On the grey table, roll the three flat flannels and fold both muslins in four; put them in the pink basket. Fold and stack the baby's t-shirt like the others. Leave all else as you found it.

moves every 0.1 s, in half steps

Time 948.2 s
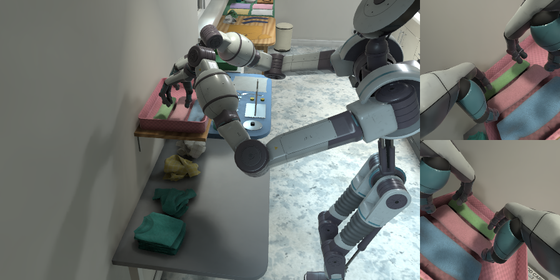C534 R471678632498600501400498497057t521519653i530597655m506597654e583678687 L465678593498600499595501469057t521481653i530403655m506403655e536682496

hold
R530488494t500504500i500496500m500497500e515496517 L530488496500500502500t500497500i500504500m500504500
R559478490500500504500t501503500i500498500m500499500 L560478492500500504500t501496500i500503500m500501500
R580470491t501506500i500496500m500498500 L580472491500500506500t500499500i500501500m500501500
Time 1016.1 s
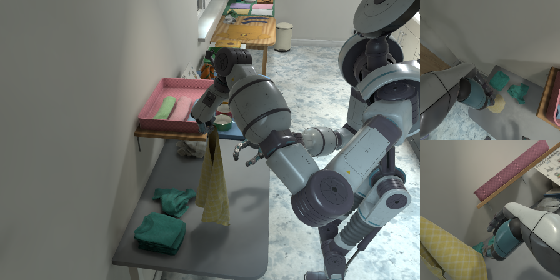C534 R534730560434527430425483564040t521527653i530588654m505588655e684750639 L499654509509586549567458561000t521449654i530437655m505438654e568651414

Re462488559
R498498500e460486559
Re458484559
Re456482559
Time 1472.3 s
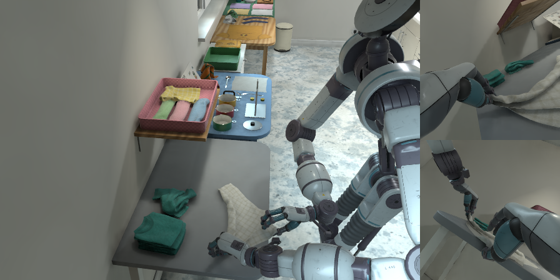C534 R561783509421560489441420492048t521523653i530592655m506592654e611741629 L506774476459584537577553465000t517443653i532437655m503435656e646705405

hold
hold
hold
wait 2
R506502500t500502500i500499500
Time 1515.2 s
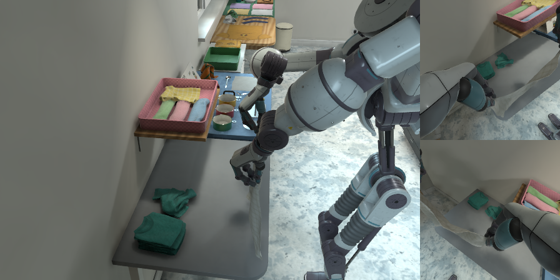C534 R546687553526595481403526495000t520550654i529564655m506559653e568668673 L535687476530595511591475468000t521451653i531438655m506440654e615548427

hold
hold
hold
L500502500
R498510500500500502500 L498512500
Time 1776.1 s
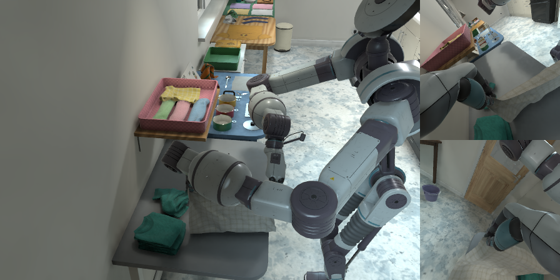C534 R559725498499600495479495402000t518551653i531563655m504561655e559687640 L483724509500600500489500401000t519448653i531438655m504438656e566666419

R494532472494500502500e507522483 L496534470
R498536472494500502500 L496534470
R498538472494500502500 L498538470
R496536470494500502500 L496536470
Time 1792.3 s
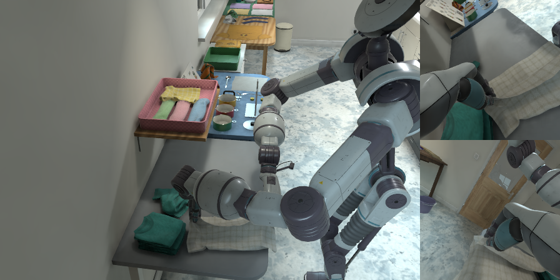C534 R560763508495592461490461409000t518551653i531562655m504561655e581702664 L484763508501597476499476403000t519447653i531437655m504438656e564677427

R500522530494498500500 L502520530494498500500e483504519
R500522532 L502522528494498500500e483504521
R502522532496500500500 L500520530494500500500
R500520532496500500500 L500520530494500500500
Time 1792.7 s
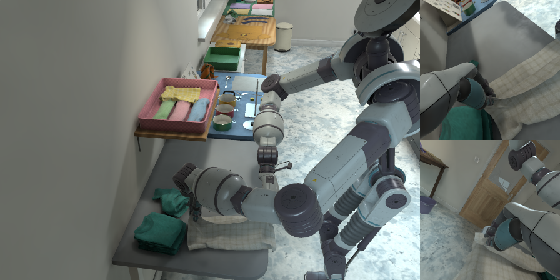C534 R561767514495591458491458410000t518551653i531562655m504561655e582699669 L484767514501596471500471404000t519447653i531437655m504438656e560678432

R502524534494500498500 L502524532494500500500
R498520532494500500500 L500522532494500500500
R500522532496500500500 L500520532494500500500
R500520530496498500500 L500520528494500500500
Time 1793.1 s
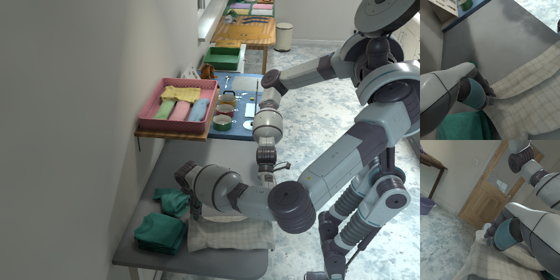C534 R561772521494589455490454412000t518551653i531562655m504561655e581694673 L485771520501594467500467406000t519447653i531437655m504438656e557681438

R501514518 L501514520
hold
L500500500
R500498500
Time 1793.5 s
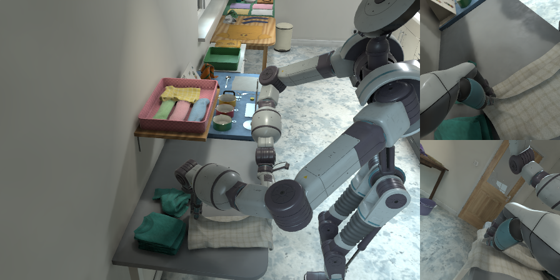C534 R561774523495588453491453412000t518551653i531562655m504561655e579690673 L485773523501594466500466406000t519447653i531437655m504438656e556682440

hold
hold
hold
R502500500 L500500502
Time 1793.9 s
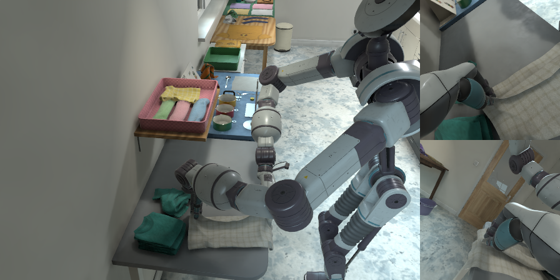C534 R561773523495588454491453412000t518551653i531562655m504561655e579690673 L485773523501594466500466406000t519447653i531437655m504438656e556682440

hold
hold
hold
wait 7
R502504506498500500500 L502506504498500500500
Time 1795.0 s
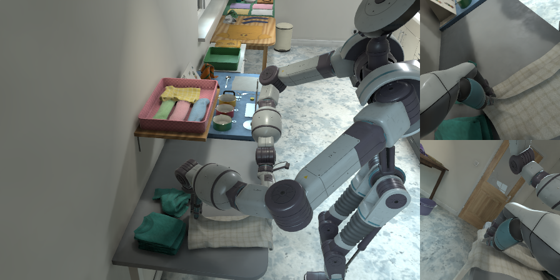C534 R561773523495588454491453412000t518551653i531562655m504561655e579690674 L485773523501594466500466406000t519447653i531437655m504438656e556682440

R503510512 L505510510496500500500
R505514518496500500500 L507514514
R505512518496500500500 L507512514496500500500
R507512516496500500500 L507512510
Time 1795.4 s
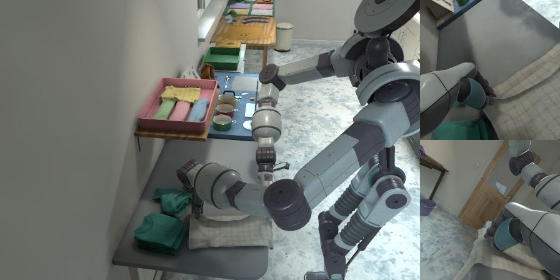C534 R562776526495587452491451413000t518551653i531562655m504561655e579688675 L486775525501593464500464407000t519447653i531437655m504438656e555683442

R505512514 L507512512496500500500
R505514516498500500500 L507512512
R503512516 L505512516
R503512516 L503512514
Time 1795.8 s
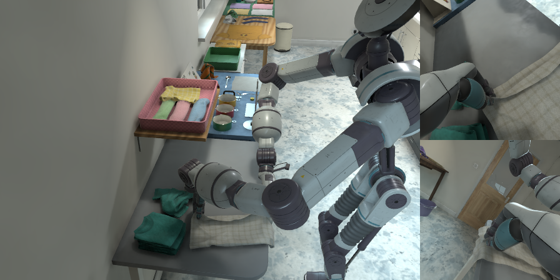C534 R563778529494587450491450414000t518551653i531562655m504561655e579687676 L487778527501593462500462407000t519447653i531437655m504438656e555684444

R501510514 L501512514
R501508508 L501508508
hold
hold
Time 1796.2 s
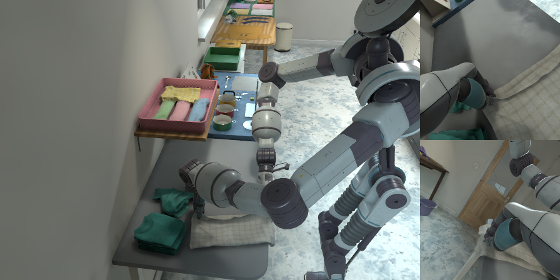C534 R563780531495587450491450414000t518551653i531562655m504561655e578686676 L487779529501593462500462407000t519447653i531437655m504438656e554685446

hold
hold
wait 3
R500498498t507531486 L500500498t507468486i497522490m503512493
R500498496t506524491i498483493m503492496 L500498494t505475490i498517492m503509494
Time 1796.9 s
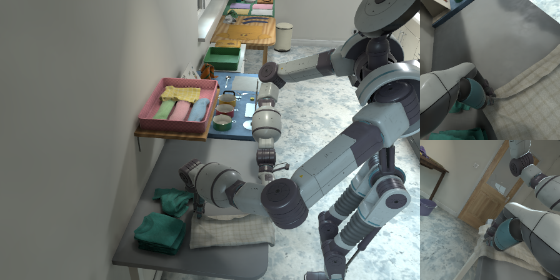C534 R563779531495587450491450414000t517551653i530562655m504561655e578686676 L487779529501593462500462407000t519447653i532437655m504437656e554685446

R500496494t505509497i499498499m502500499 L502498494t504491496i498503498m502501497
R500496494t504502500i500502500m501502500 L501498492t502499499i498500499m501500498
R499496492t504498500i501507500m500506499 L499498492t502505500i498497499m500498498
R500498494t505502500i500505500m501502499 L499496492t503504501i498499499m501500499
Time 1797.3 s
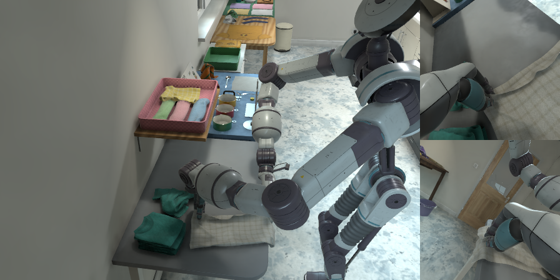C534 R563779529495587450491450414000t519548653i530566655m505566654e578686676 L487779527501593462500462407000t520450653i530434655m506434654e555685444

R500496494t505499500i500509500m501505500 L500496494t503506501i498496499m501496499e498490494
R500496494t504500499i500504498m500502500 L500498494m500497500
R500496494t501496500i500504499m500504501 L500498494t501506500i500494500m500495500
Rt499497500i500499500m500501500 L500498496t499501500i501498501m500498501
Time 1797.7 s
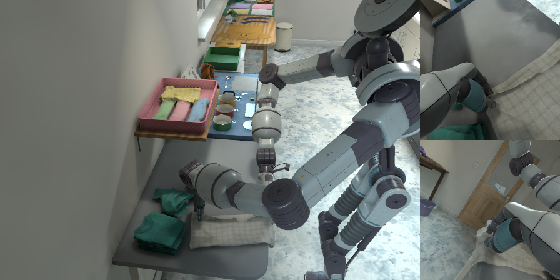C534 R563778528495587450491450414004t523547653i530572654m506570655e579687675 L488778526501593462500462407007t522456654i529428654m506430654e555684443

R506498502t498495500i500502501m500504500 L496496504t499503500i501496501m500495501
R513498507t499493500i500505500m500507500 L495498512t499505500i501494500m500493500
R517498511t499490500i500509500m500510500 L493498519t500509500i500491500m500490500
R517498513t500499500i500501500m500501500 L493498517t500500499i500501500m500501500
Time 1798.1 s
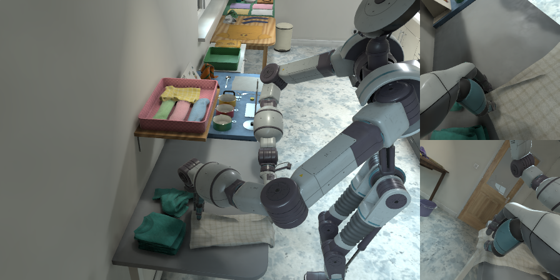C534 R565778530494587450491450414019t521538653i530578654m506578654e581688677 L486778529501593462500462407021t521462654i530421655m506421655e554684445

R517498513t500499500i500501500m500501500 L495496516t500500499i500501500m500501500
R515496511t500497500i500503500m500503500 L497496516t500503500i500498500m500498500
R515494511t500492500i500508500m500508500 L499494516t500508500i500492500m500492500
R515494511t500492500i500507500m500507500 L499492516t500508500i500492500m500492500
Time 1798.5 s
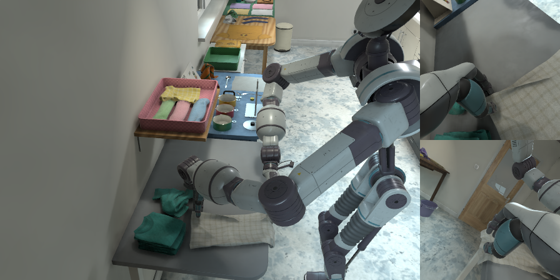C534 R568777532494587450491450414028t521534653i530583654m506582654e584689680 L486777532501593462500462407028t521466653i530418655m506418655e552684447

R515496511 L499494514
R515496511t500499500i500501500m500501500 L499492514t500500501i500499500m500500499
R515492509t500497500i500503500m500503500 L503490508504500500500t500502500i500498500m500498500
R513486507t500494500i500506500m500506500 L506484504506500502500t500505500i500494500m500494500
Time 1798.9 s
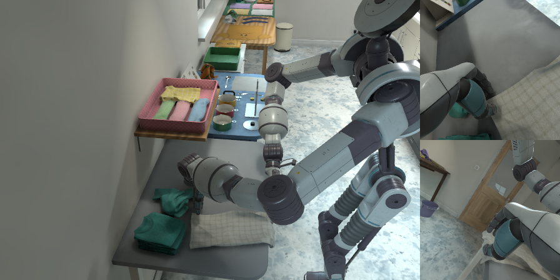C534 R571775534494587450491450414036t521530653i530586654m506586654e587690683 L486775534501593464500464407035t521470653i530414655m506414654e552684448

R512484505498500500500 L508484497508500501500t500506500
R512484505 L510484497508500499500
R513486507498500500500 L510484499508500499500
R511484507498500500500 L508482501508500499500
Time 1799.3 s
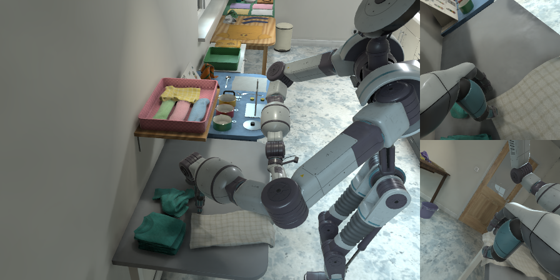C534 R574772535494586449491449414045t521525653i530591654m506591655e590690686 L488771534500595469500469405044t521474653i530409655m506409654e554683444

R511484507 L508482499508500499500
R510484505498500500500 L508482499508500499500
R512486505 L510484497508500499500
R512486505496500500500 L508484497508500499500
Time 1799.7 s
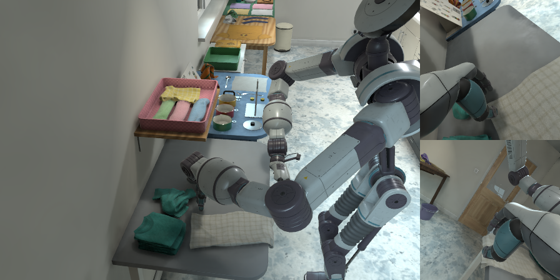C534 R576769537494585448491448415045t521525653i530591654m506591655e593689689 L490768534500597474500474403045t521474653i530409655m506409654e556683440

R508490503 L506490500
hold
R500500500
hold
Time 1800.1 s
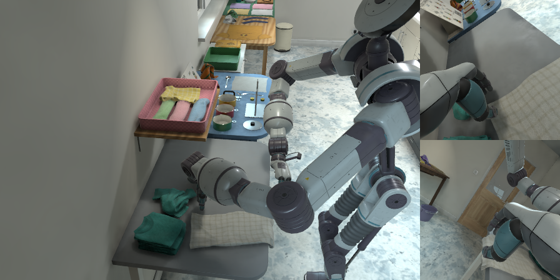C534 R577768537494585447491447416045t521525653i530591654m506591655e594689690 L490767534500597475500475403045t521474653i530409655m506409654e557683439

Rt500498500i500501500m500502500 L502498498
R504498500498506500500t500495500i500505500m500505500 L511494491504496500500t500504500i500496500m500496500
R508498503498512500500t500493500i500507500m500507500 L521488485508492501500t500508500i500493500m500492500
R513500507498518500500 L531486480512488503500e533490452
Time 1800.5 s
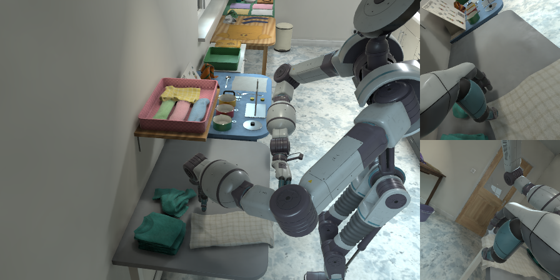C534 R577768537492584447487446417056t521520653i530596654m506597655e601695692 L493766533501598479504479402055t521480653i530404655m506404655e559682436

R511498507496520502500 L531480480512488503500
R511500509496520502500e625576507 L533482478512488501500
R509500509496520502500e616566502 L533488478512488501500i500499500
R507498508496522504500e620564494 L532486476514486501500
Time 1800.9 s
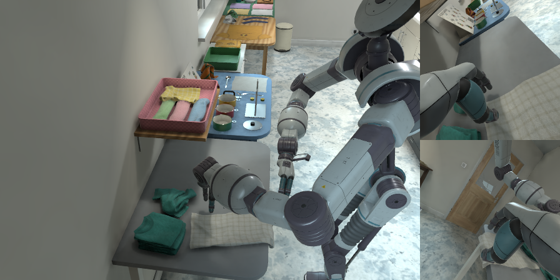C534 R579767539484583447476444420059t521518653i530598654m506598655e625710694 L499762529500599487513487402060t521482653i530402655m506402654e567680425

R511500507496522504500 L534482476514486501500
R515498507494524504500 L538482475514484503500
R515500507494526502500e630558473 L540480473514484503500
R515500507494526502500e630552467 L544482471516484503500
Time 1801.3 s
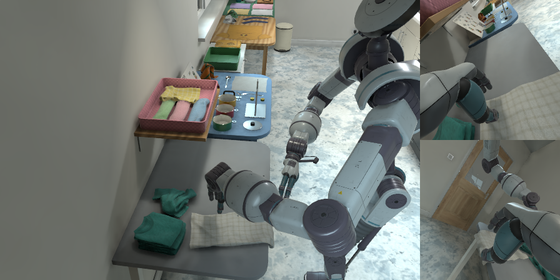C534 R581767540474581447464441427059t521518653i530598654m506598655e649721690 L507758524499600497524497403060t521483653i530402655m506401654e577677415

R511498507496528504500e633548457 L546480471518482503500
R512498505496530504500e641546446 L548482469518482503500
R510500501496524504500e597530459 L538488475514488501500
R506502502498512502500e537510485 L519496489
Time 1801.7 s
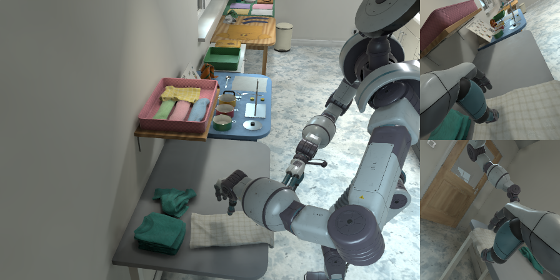C534 R582766541464579450454439436059t521518653i530598654m506598655e671728683 L516755519497600508534508406060t521483653i530402655m506401654e589672404

R498500500e490496507 L502500500502498500500
Re473490516
Re467486518
Re465484518
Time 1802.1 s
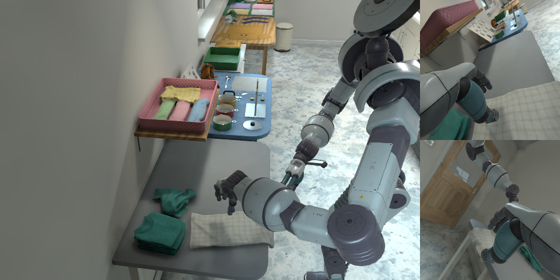C534 R582766542464579450454439436059t521518653i530598654m506598655e668727685 L515755519497600508534509406060t521483653i530402655m506401654e590672404

Re463484519
Re461484519
Re459484519
R498500500500502500500t500499500i500501500m500501500e469488514 L504500498502498500500t500502500i500498500m500498500
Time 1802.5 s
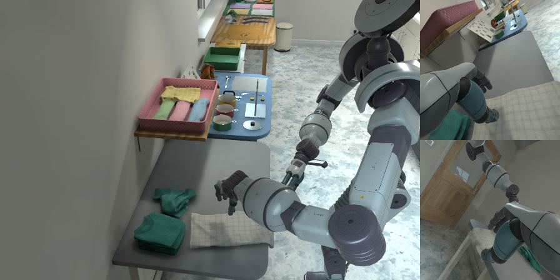C534 R582766541463579451454438436059t521518653i530598654m506598655e660724688 L516755519497600508534509406060t521483653i530402655m506401654e590672404

R504500498498510502500t500495500i500505500m500505500e516508493 L527500486506492504500t500505500i500495500m500495500
R510500495496518504500t500492500i500508500m500508500 L552498474513484509500t500507500i500493500m500493500
R514500493496522504500m500506500 L570498467517480513500
R509502491496522504500 L572498467517480513500
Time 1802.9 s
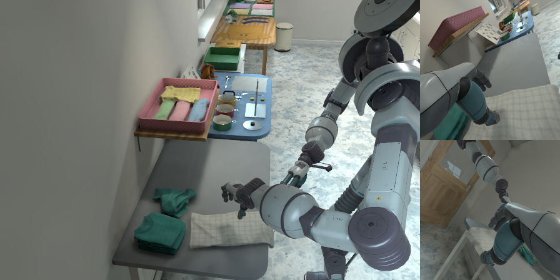C534 R583766541456577453448436443074t521511653i530605654m506605655e669727684 L526755515490598516544519412074t521489653i530395655m506395654e600667397

R505502492496520504500 L560502472515482511500
R502504494498518504500 L549504479515484509500
R502504496498516504500 L543504483513486507500
R502502496498514504500 L535502488508490505500
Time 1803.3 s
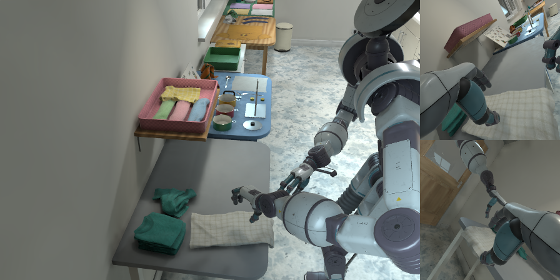C534 R583767540450575457443434451075t521510653i530606654m506606655e685733674 L535755510482596523552530420075t521489653i530395655m506394654e613662391

R504502496500510502500 L525502490506494504500
R502500498500508502500 L520502493504496504500
R500502500500506502500 L516502493504494502500
R502502498498506502500 L518502493504494502500
